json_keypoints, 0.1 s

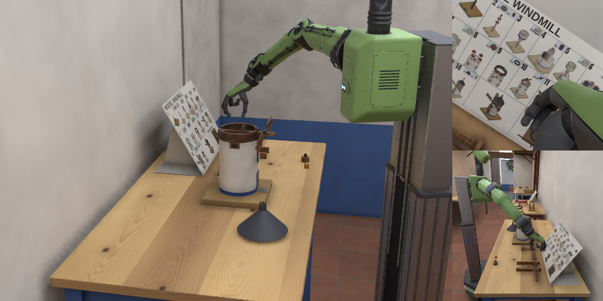R 349 -717 966, -1 6 -100, 96 -29 -3, 42, tips 15 18 125, 24 75 125, 7 76 125, -10 41 66. Base. Camera 655 1597 1643, -11 -94 -34, -99 12 0
{"arm": {"points": [349.5, -724.8, 1086.2, 318.8, -708.1, 967.3, 378.6, -725.9, 965.7], "thumb": [14.5, 18.2, 124.5], "index": [23.8, 75.4, 125.2], "middle": [6.5, 75.9, 125.0], "ring": [-9.8, 40.5, 66.0]}, "base": [0.0, 0.0, 0.000]}

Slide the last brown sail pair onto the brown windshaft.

{"arm": {"points": [349.6, -724.6, 1084.9, 318.9, -708.1, 965.9, 378.7, -725.7, 964.3], "thumb": [14.7, 18.6, 124.5], "index": [23.7, 74.7, 125.2], "ring": [-9.9, 40.5, 65.5]}}
